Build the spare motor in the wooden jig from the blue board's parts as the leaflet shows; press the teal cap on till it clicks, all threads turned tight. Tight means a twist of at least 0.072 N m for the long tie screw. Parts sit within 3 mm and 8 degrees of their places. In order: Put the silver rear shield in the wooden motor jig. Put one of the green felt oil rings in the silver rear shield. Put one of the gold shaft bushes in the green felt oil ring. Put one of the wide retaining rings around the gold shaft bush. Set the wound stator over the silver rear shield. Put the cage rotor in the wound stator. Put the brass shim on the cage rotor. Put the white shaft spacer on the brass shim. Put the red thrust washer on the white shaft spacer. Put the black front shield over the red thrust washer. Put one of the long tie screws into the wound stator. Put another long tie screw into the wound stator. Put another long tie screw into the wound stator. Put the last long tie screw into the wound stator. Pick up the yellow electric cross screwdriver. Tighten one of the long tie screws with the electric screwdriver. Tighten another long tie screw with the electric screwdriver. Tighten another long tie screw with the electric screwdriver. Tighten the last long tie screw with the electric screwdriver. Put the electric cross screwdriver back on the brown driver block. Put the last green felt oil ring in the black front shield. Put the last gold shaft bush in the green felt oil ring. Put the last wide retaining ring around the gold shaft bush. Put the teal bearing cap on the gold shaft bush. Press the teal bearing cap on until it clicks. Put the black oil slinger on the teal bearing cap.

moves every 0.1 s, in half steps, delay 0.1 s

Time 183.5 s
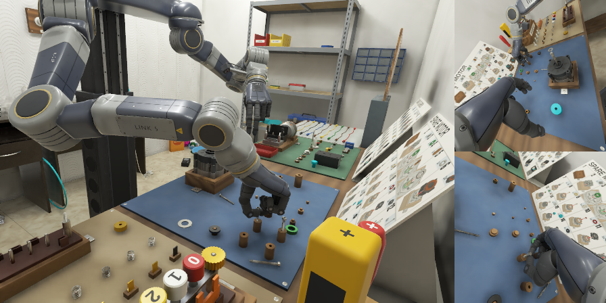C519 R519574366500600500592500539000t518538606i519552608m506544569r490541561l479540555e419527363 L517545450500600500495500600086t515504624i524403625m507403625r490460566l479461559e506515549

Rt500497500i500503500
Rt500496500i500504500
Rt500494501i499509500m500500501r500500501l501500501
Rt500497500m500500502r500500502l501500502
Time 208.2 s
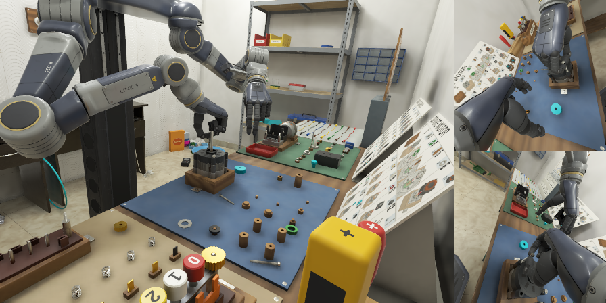C519 R487553433508599510578487561000t518537606i519553608m506544569r490541561l478540555e408533365 L517545450500600500495500600086t515504624i524403625m507403625r490460566l479461559e507515549

hold
hold
R498506501
R498514501
R497518499
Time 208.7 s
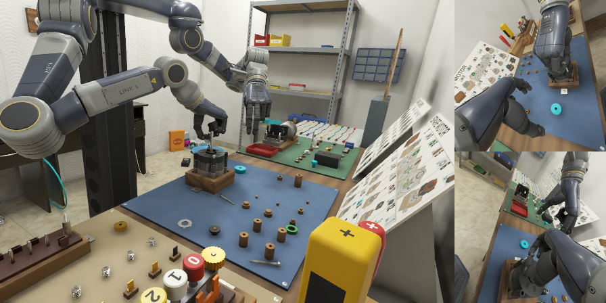C519 R487554433508599510578487561000t518537606i519553608m506544569r490541561l478540555e407534366 L517545450500600500495500600086t515504624i524403625m507403625r490460566l479461559e507515549

R497518499
R497518499
R498516501
R498508501
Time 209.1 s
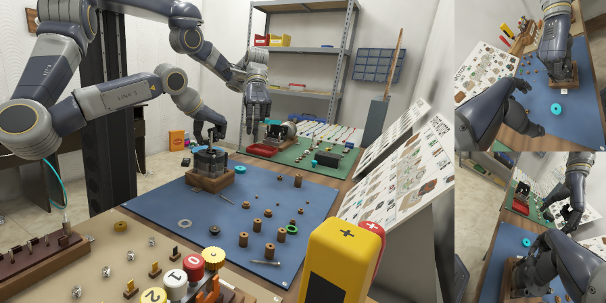C519 R487558433508599510578487561000t518537606i519553608m506544569r490541561l478540555e405535367 L516545450500600500495500600086t515504624i524403625m507403625r490460566l479461559e507515549

hold
hold
Ri500499500
Rt499500500i500499500
Rt500498500i500502500
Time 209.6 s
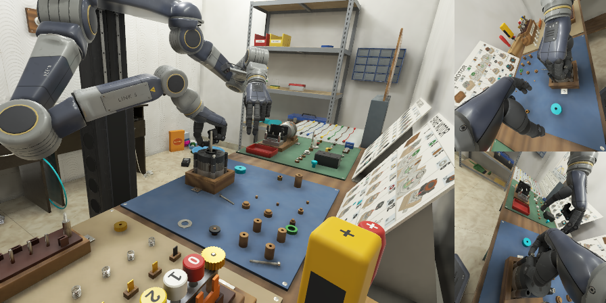C519 R487559433508599510578487561000t518537606i519553608m506544569r490541561l478541555e404535367 L517545450500600500495500600086t515504624i524403625m507403625r490460566l479461559e507515549

Rt500497500i500503500
Rt500496500i499504499
Rt500493501i499509499m500500501r500500501l500500501
Rt500496501i499508500m500500502r500500502l500499502
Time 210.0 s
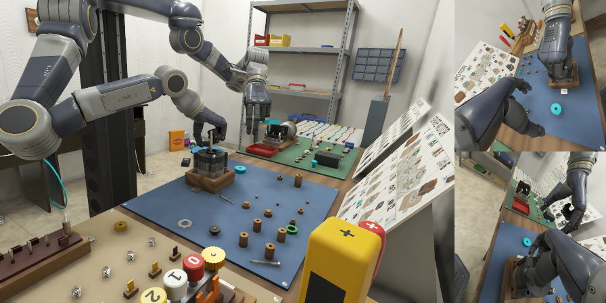C519 R487559433508599510578487561001t517534606i519556608m506544569r490541561l478541555e404535367 L517545450500600500495500600086t515504624i524403625m507403625r490460566l479461559e507515549

Rt500498500m500500502l501499503
Rm500500502r500500502l501499503
Rm500500502r500500502
R497500499m500500502r500500502
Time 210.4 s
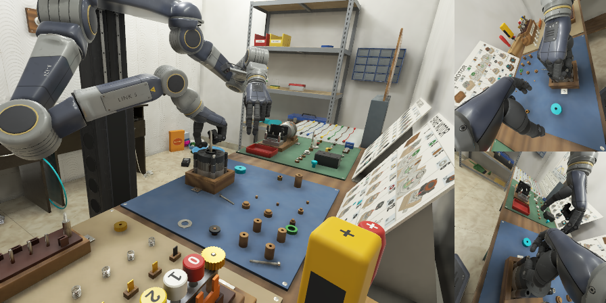C519 R487558433508599510578488561008t517530606i518564608m506543571r490541564l479539558e404535367 L517545450500600500495500600086t515504624i524403625m507403625r490460566l479461559e507515549

Rm500500502
Rm500500502
Rl500500501
hold
Rl501499501
R498490501
R498474501
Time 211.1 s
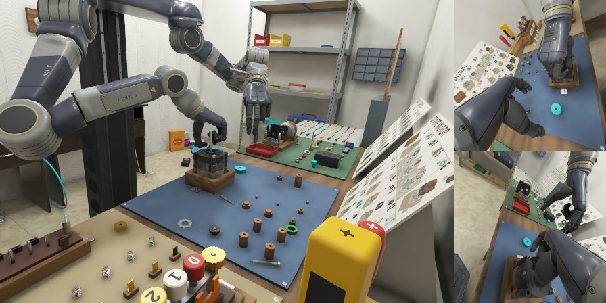C519 R487558433508599510578488561009t517530606i518564608m506543574r490541566l479539560e404535367 L517545450500600500495500600086t515504624i524403625m507403625r490460566l479461559e507515549

R499454498
R499434496498498501500
R505420487497496502500e554454465
R511412470495496503500e555440460
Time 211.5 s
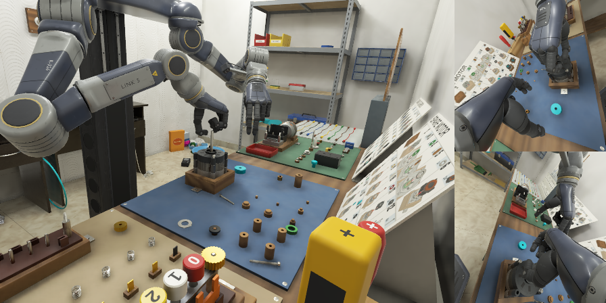C519 R487547433507599510578489562009t517530606i518564608m506543574r490541566l479539560e410532364 L516545450500600500495500600086t515504624i524403625m507403625r490460566l479461559e507515549

R521438449495496503500e530450467
R531486430497496502500e498476480
R535532417497496502500
R531560422497496502500
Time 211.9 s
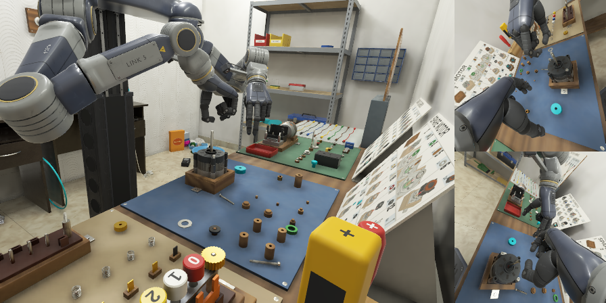C519 R493539420505600506576492565009t517530606i518564608m506543574r490541566l479539560e416522358 L517545450500600500495500600086t515504624i524403625m507403625r490460566l479461559e507515549

R528578432495496503500
R527586440
R524588447494498502500e488516511
R520588452494496502500e494512509
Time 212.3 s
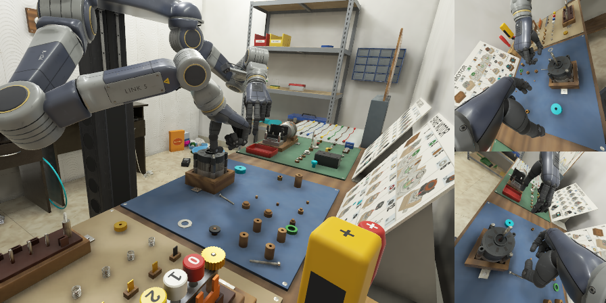C519 R500556405502600504574496567009t517530606i518564608m506543574r490541566l479539560e411526359 L516545450500600500495500600086t515504624i524403625m507403625r490460566l479461559e507515549

R515582458496496501500e500512510
R511570470497498502500
R506554481
R502536492497498499500
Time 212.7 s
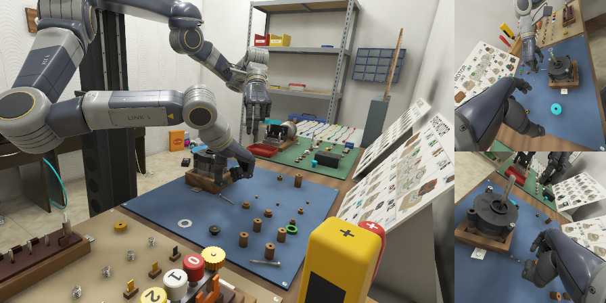C519 R503573397500600501573499568009t517530606i518564608m506543574r490541566l479539560e411529362 L516545450500600500495500600086t515504624i524403625m507403625r490460566l479461559e507515549

R499520498
R500508500
hold
hold
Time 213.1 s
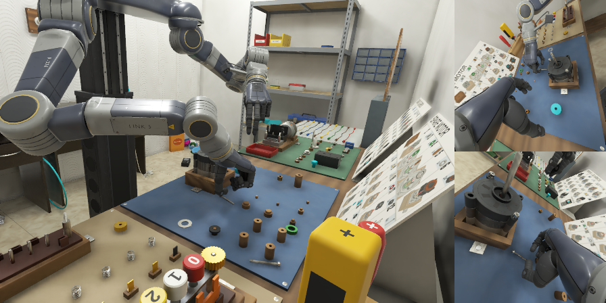C519 R503577396500600500572500569009t517530606i518564608m506543574r490541566l479539560e411530363 L516545450500600500495500600086t515504624i524403625m507403625r490460566l479461559e507515549

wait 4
R497506499500502500500
R497514499500504500500
R497522499
R498526501
